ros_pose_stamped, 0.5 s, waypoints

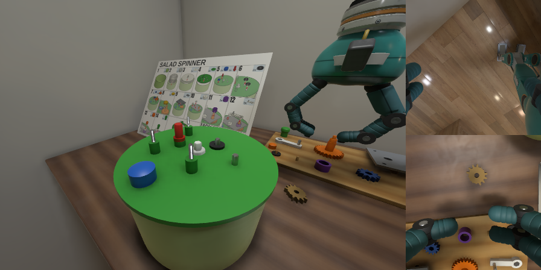R 351 -276 116, -1 3 -100, 83 56 1, 29, tips 0 -24 130, 12 22 131, -12 23 131. L 232 419 302, 2 0 -100, -1 -100 0, 112, tips 0 65 146, 12 -64 147, -12 -64 147. Base. Head -14 24. Camera 197 -23 216, 89 -22 -41, -24 -97 0
right_pose: {position: {x: 0.3514, y: -0.2757, z: 0.1164}, orientation: {x: -0.469, y: -0.883, z: -0.010, w: 0.009}}
right_gripper: {position: 0.0292}
right_thumb: {thumb_x: 0.0000, thumb_y: -0.0238, thumb_z: 0.1299}
right_index: {index_x: 0.0115, index_y: 0.0223, index_z: 0.1312}
right_middle: {middle_x: -0.0115, middle_y: 0.0228, middle_z: 0.1309}
left_pose: {position: {x: 0.2323, y: 0.4187, z: 0.3024}, orientation: {x: -1.000, y: 0.004, z: -0.008, w: 0.002}}
left_gripper: {position: 0.1124}
left_thumb: {thumb_x: 0.0000, thumb_y: 0.0655, thumb_z: 0.1458}
left_index: {index_x: 0.0115, index_y: -0.0639, index_z: 0.1469}
left_middle: {middle_x: -0.0115, middle_y: -0.0641, middle_z: 0.1468}
base: {forward: 0.0000, left: 0.0000, turn_left: 0.000}
head: {pan: -0.244, tilt: 0.421}

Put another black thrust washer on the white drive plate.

right_pose: {position: {x: 0.4550, y: -0.3026, z: 0.0820}, orientation: {x: -0.199, y: -0.980, z: -0.004, w: 0.002}}
right_gripper: {position: 0.0295}
right_thumb: {thumb_x: 0.0000, thumb_y: -0.0239, thumb_z: 0.1299}
right_index: {index_x: 0.0115, index_y: 0.0225, index_z: 0.1311}
right_middle: {middle_x: -0.0115, middle_y: 0.0234, middle_z: 0.1308}
left_pose: {position: {x: 0.2332, y: 0.4192, z: 0.3019}, orientation: {x: -1.000, y: 0.004, z: -0.007, w: 0.002}}
left_thumb: {thumb_x: 0.0000, thumb_y: 0.0664, thumb_z: 0.1460}
left_index: {index_x: 0.0115, index_y: -0.0643, index_z: 0.1471}
left_middle: {middle_x: -0.0115, middle_y: -0.0645, middle_z: 0.1469}
